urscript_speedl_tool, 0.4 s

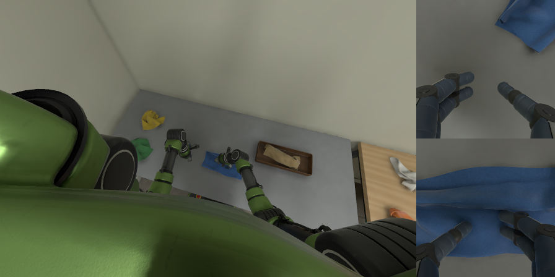R 100 1001 261, 0 100 0, 95 0 -30, 37, tips 0 -28 145, 12 26 146, -12 26 147. L -118 911 320, 10 95 30, 23 27 -94, 32, tips 0 25 146, 12 -24 147, -12 -24 147. Base. Head 18 66. Camera 1823, 0 91 41, 100 0 0

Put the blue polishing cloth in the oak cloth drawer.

speedl(in_tool([0.000, 0.000, 0.006, 0.00, 0.00, 0.00]), a=5) # right
rq_move(180) # right
set_thumb([0.000, 0.000, 0.000]) # right
set_index([0.000, 0.000, 0.000]) # right
set_middle([0.000, 0.000, 0.000]) # right
speedl(in_tool([0.000, 0.000, 0.000, 0.00, 0.00, 0.00]), a=5) # left
rq_move(189) # left
set_thumb([0.000, 0.000, 0.000]) # left
set_index([0.000, 0.000, 0.000]) # left
set_middle([0.000, 0.000, 0.000]) # left
set_base([0.000, 0.000, 0.000])
set_head([0.00, 0.00])
